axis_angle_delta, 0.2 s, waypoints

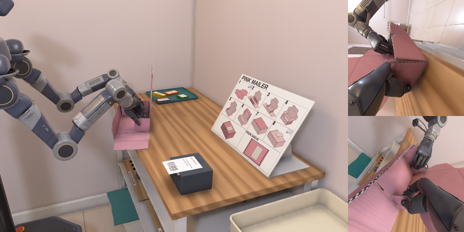R 571 -72 903, 42 -13 -90, 26 96 -2, 0, tips 16 42 123, 22 54 126, 7 53 125, -12 51 121, -27 49 108. L 625 152 881, 63 -20 -75, 25 97 -5, 18, tips 15 -41 124, 23 -76 128, 4 -73 123, -13 -73 122, -29 -66 110. Base. Camera 300 -1234 1419, 33 86 -38, 93 -36 0

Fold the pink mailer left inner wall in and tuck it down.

right position: -0.1 0.0 -0.2; rotation: -0.17 0.98 -0.07 0.4; thumb: 0.4 3.8 -2.4; index: -0.4 -2.5 -1.2; middle: -0.1 -1.2 -0.6; ring: 0.1 -0.6 -0.3; little: 0.0 0.0 0.0
left position: 0.0 0.0 0.0; rotation: -0.90 -0.43 0.03 0.5; gripper: 0.0; thumb: 0.1 -1.0 -0.3; index: -0.1 1.8 -0.3; middle: 0.1 1.5 -0.4; ring: 0.0 0.7 -0.1; little: 0.1 0.5 -0.1
base: 0.0 0.0 0.0
